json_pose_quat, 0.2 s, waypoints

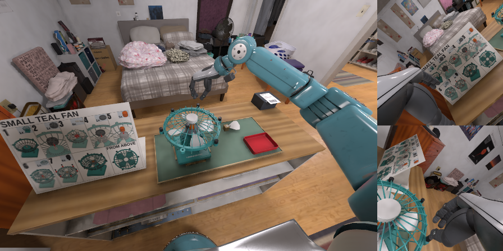R 595 -176 254, 5 7 -100, 67 74 9, 12, tips 15 35 124, 24 61 125, 6 61 125. L 300 427 317, 0 0 -100, -100 0 0, 96, tips 15 12 123, 21 -106 124, 4 -106 125. Base. Head -14 46. Camera 159 -20 550, 68 -17 -72, -25 -97 0
{"right": {"position": [0.595, -0.176, 0.254], "rotation": [0.013, 0.359, 0.932, 0.041], "gripper": 0.012, "thumb": [0.015, 0.035, 0.124], "index": [0.024, 0.061, 0.125], "middle": [0.006, 0.061, 0.125]}, "left": {"position": [0.300, 0.427, 0.317], "rotation": [0.000, 0.707, -0.707, 0.000], "gripper": 0.096, "thumb": [0.015, 0.012, 0.123], "index": [0.021, -0.106, 0.124], "middle": [0.004, -0.106, 0.125]}, "base": [0.000, 0.000, 0.000], "head": [-0.250, 0.799]}

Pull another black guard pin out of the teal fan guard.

{"right": {"position": [0.611, -0.184, 0.246], "rotation": [0.014, 0.359, 0.932, 0.041], "gripper": 0.020, "thumb": [0.015, 0.029, 0.124], "index": [0.024, 0.064, 0.125], "middle": [0.006, 0.064, 0.125]}}
